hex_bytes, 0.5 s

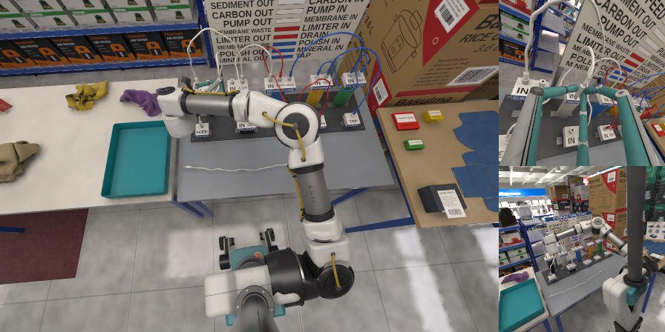R -118 644 601, 32 36 87, 94 0 -35, 6, tips 0 -13 199, 4 6 197, -4 6 197. Base. Camera 1738, 0 93 36, 100 0 0

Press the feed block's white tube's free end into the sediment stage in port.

82E7FAC0C7FD81280CE73800800800800800800800800800800800800
